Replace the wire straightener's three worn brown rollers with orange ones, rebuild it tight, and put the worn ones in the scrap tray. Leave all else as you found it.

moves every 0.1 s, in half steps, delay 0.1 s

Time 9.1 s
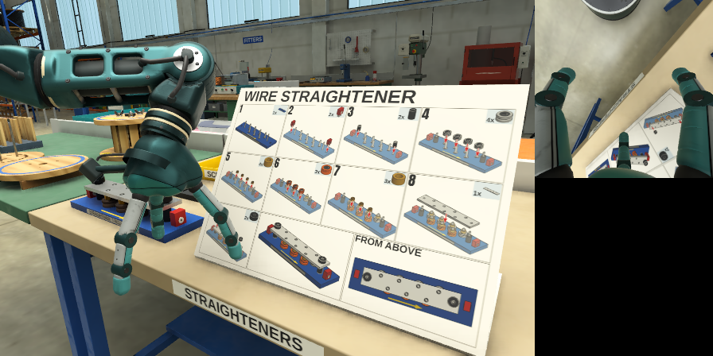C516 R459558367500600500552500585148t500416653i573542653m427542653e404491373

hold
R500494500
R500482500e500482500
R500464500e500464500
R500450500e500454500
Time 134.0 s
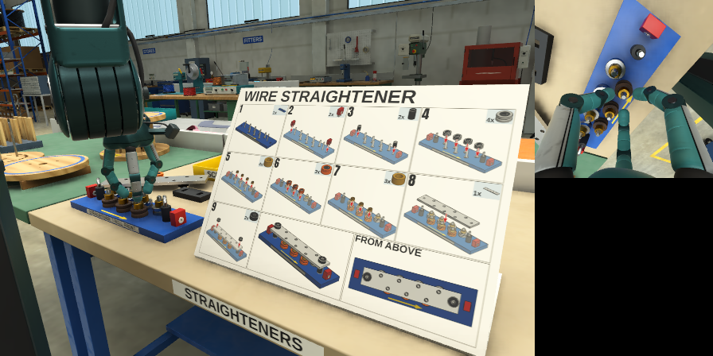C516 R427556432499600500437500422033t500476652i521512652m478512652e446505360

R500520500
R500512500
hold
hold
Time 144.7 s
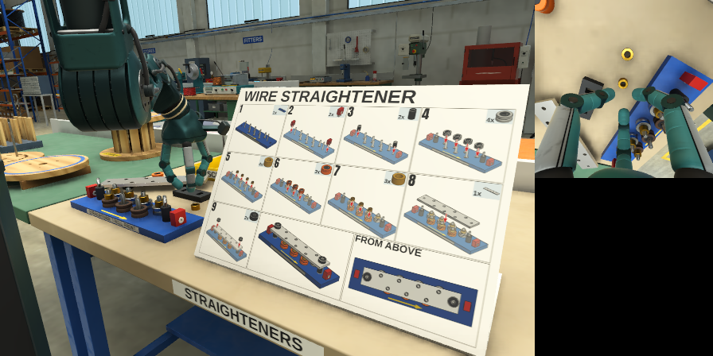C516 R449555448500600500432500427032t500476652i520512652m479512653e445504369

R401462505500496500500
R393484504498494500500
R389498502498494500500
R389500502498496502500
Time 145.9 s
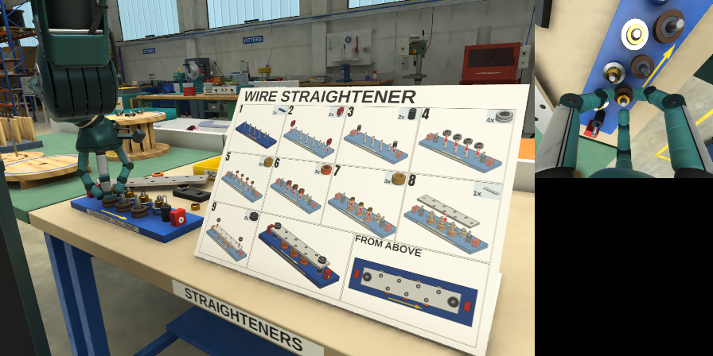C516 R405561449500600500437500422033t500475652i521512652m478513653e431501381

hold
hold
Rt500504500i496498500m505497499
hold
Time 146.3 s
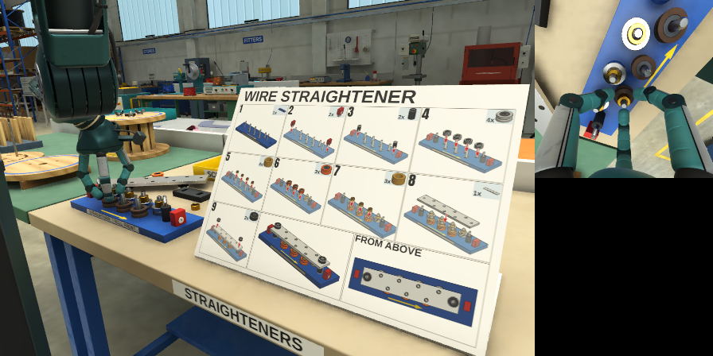C516 R405561449500600500437500422033t500475652i521512652m478513653e431501381

Rt500504500i496498500m505497500
Rt500504500i496498500m504498500
Rt500504500i496498500m504498500
Rt500504500i496498500m504497500
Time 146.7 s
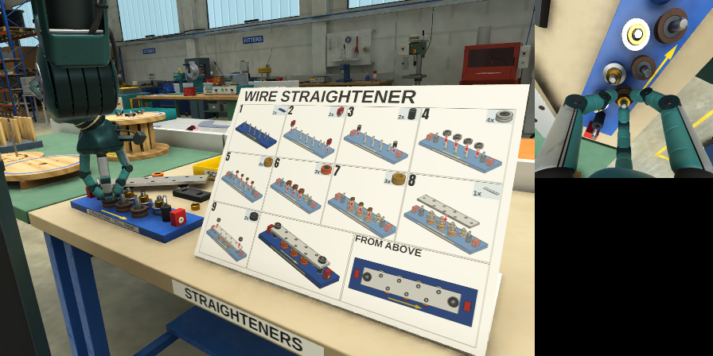C516 R405561449500600500437500422021t500481652i516509652m484509653e431501381

Rt500504500i496497500m504497500
R500498500t500499500i496497500m500500499
R500490498t500503498i495497497m505497497
R500478500t500507496i491495494m510494494
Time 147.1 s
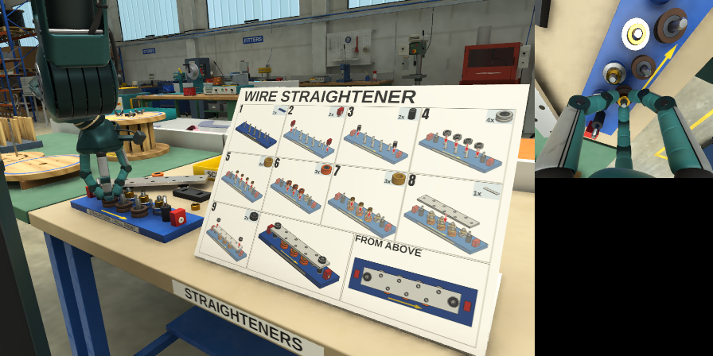C516 R405561449500600500437500422017t500483653i514508653m485509653e431501381

R500456500t500506498i494496496m509495496
R504440504500502500500t500506498i493496496m510494495
R519448528500510500500i492495496m510494495
R536466554500520500500t500508496i491495495m511493494
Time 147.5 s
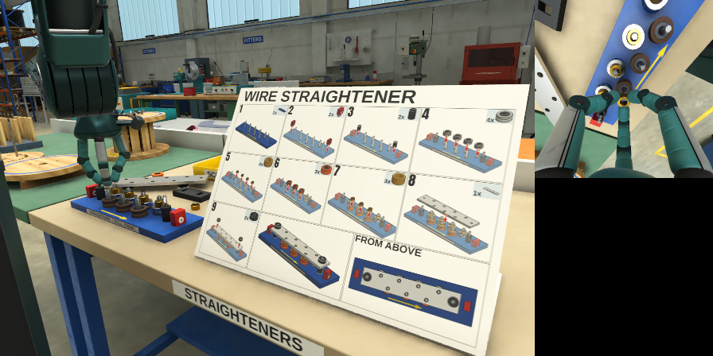C516 R406551450500600500436500423015t500484652i513507652m486508652e431501381

R550484574500528498500t500506497i492495496m510494495
R555496581500530498500
R554514578500528500500t500506497i491495495m511493494
R549530568500526500500t500508497i490494495m512493494
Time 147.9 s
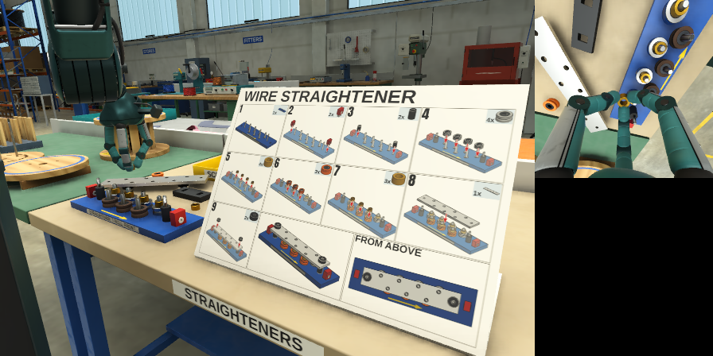C516 R416549465500600500423500437014t500484652i513507652m486508652e430497392

R531554544500518500500t500509496i488494494m513492493
R516570522i488493493m514491492
R503574506502502498500m514491492
R500564502m514491492
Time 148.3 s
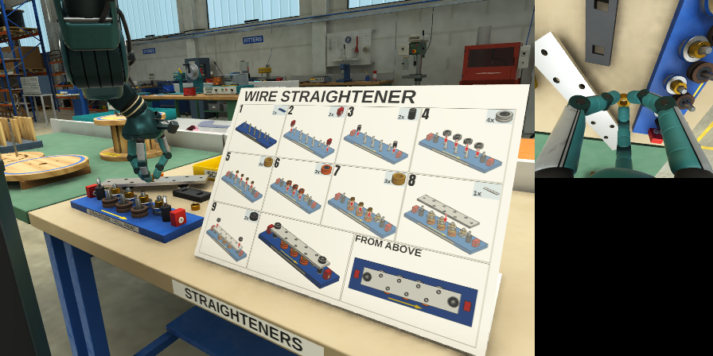C516 R421560473500600499417499445014t500485652i512507652m486508652e430492402

R498546500m514491492
R500532498
hold
R500506498t500506497i493496496m510493495
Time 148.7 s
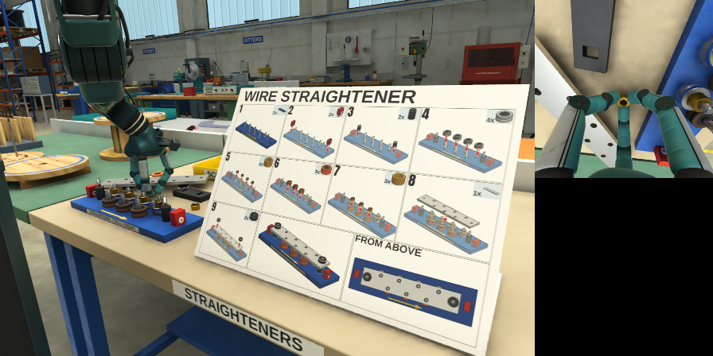C516 R421569473500600500416500445014t500485652i512507652m486508652e429490405

Rm510493495
R500500498m510493495
Rt500505498i494497497m507495496
R500500500t500502499i498499499m503498499
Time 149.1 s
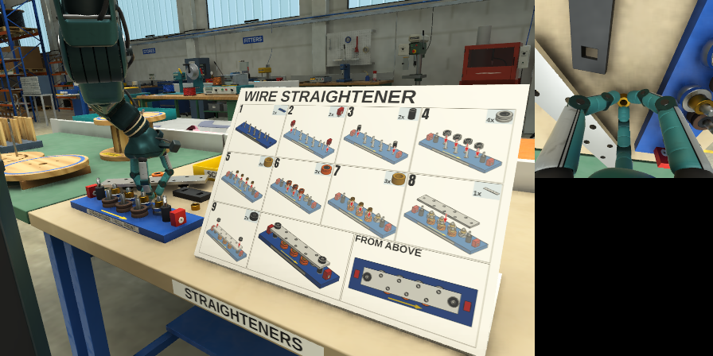C516 R421569473500600500416501445014t500484652i513507652m486508652e429490405

Rt500499500i501500500m499500500
Rt500499500
R500498500t500498500i501501500m498501500
R500484500t500498500i502501500m498501500
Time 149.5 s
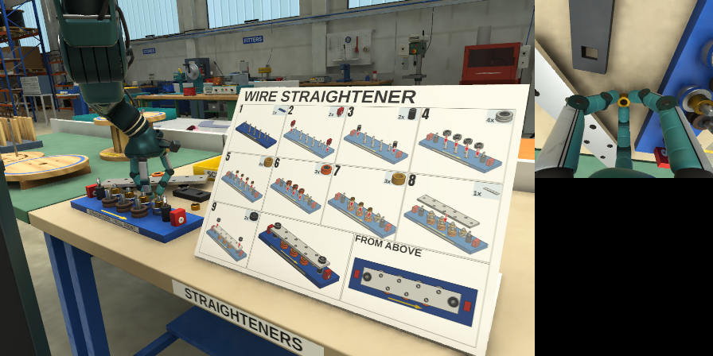C516 R421569473500600500416500445017t500483652i514508652m485509653e429490405

R500464500t500494500i506503500m495503500
R501434492500498500500t500489500i510506500m491505500
R502416478500496500500
R508418451500490500500i506504500m494503500
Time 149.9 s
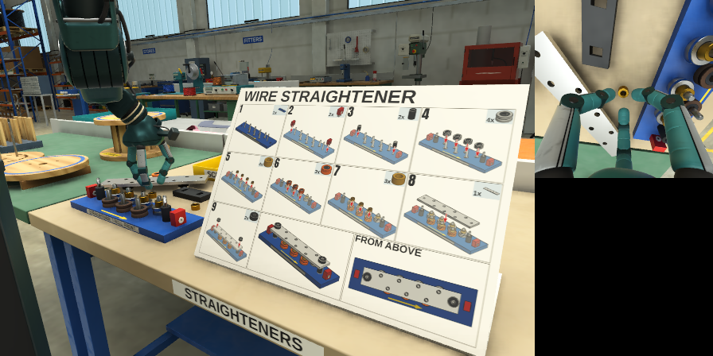C516 R421560472500600501417501444033t500474652i521512652m479512653e430492402

R510436425498484500500
R513462405498480500500
R513484397498478500500
R516498391498476500500
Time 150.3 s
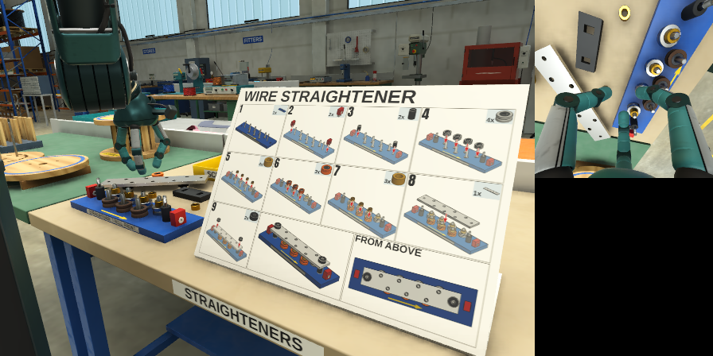C516 R423548457500600501423501436042t500471652i525515652m475515653e434499387

R514504393498476500500
R513518403498478500500
R511536419498482500500
R508558451
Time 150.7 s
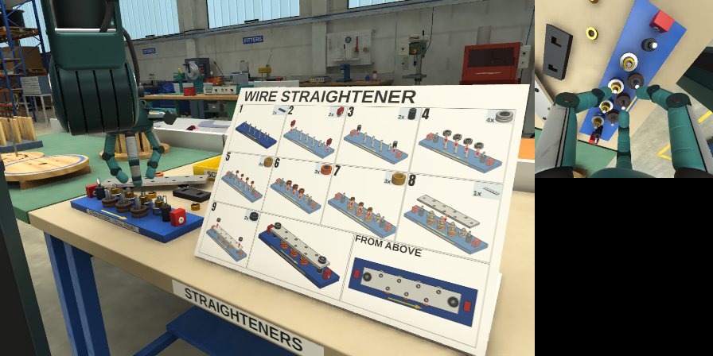C516 R426550436500600500435500424042t500471652i525515652m474515653e443504367

R502570480
R500562498
R500542502
R500520502
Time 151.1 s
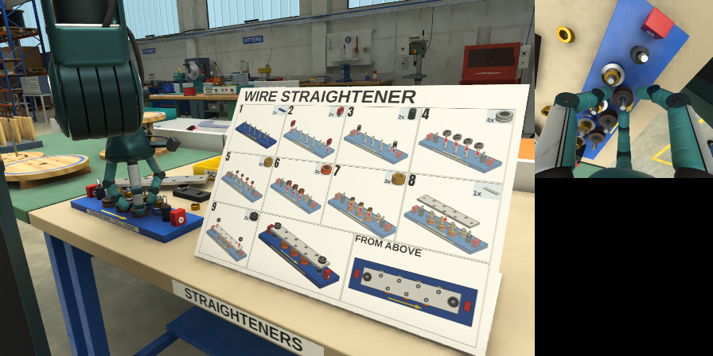C516 R427563432500600500437500423042t500471652i525515652m474515653e446505360

hold
hold
hold
R500500500500498500500t500502501i498499501m503498500
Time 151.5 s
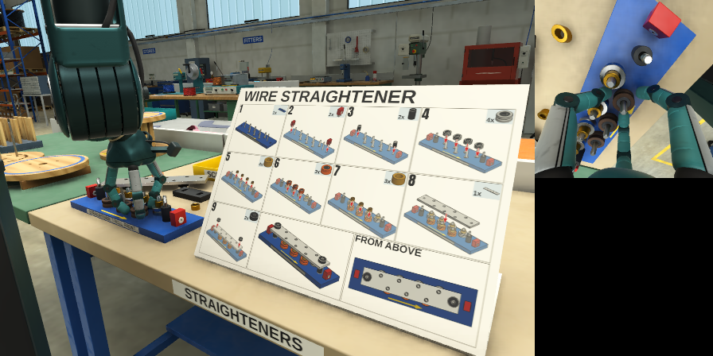C516 R427564432500600500437500423042t500471652i525515652m474515653e446505360

Rt500504501i497498501m505497500
Rt500504500i496498500
Rt500506500i495497500m505497500
Rt500506500i495497500m505497500
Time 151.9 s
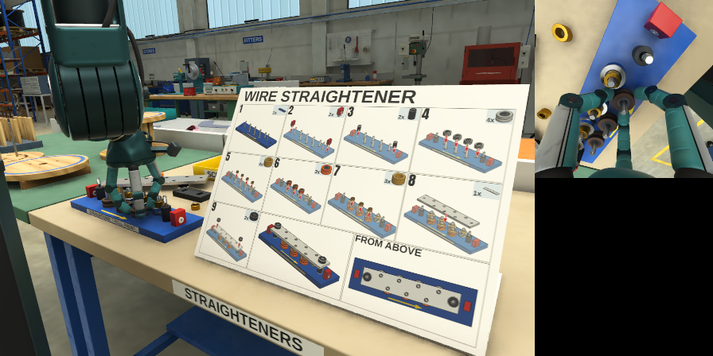C516 R427564432500600500437500422034t500475653i522513653m478512653e446505360

Rt500503500i495497500m501500500
Rt500504498i496497498m505497498
R500498500t500510496i489493494m513493494
R500486500t500512494i486492492m516491492
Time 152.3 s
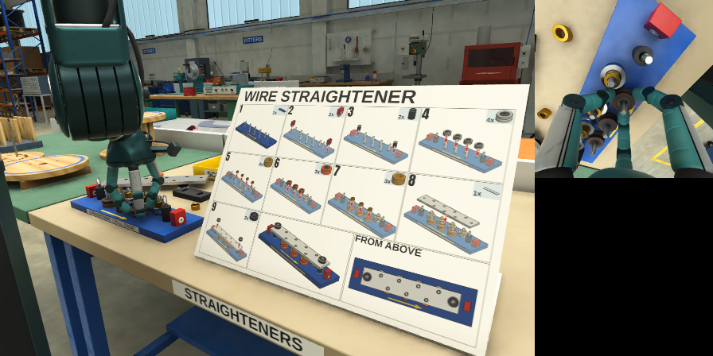C516 R427564432500600500437500422030t500477653i520512653m479512653e446505360

R500468500
R500438500t500511495
R506418503500502500500i487493494
R530430517500508500500
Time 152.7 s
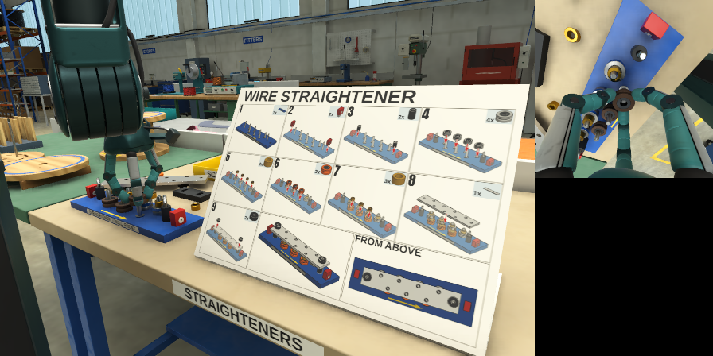C516 R427556432500600500437500422029t500477652i519511652m480512653e446505360

R558460537500516500500t500512495i485492493m517490492
R579484549500520500500t500511496i487493494m515491493
R586494556500522500500t500512495i486492493m516491492
R588500556500522500500t500513494i484491492m517490490
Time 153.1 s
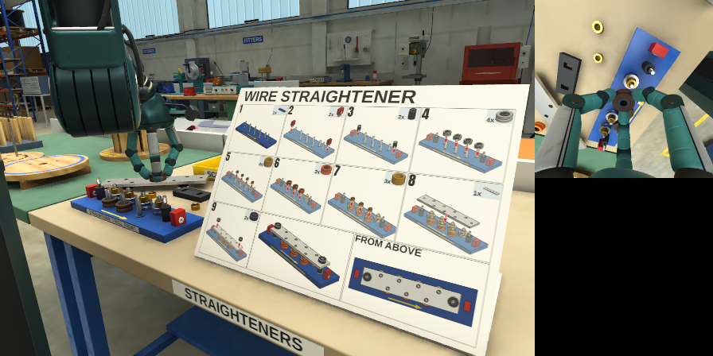C516 R439548439500600500429500430029t500477652i519511652m480512653e445505364

R588500556500522498500t500515494i483490491m519488490
R587500554500522498500t500515493i482490490m520488489
R589500554500524498500
R589500554500524498500
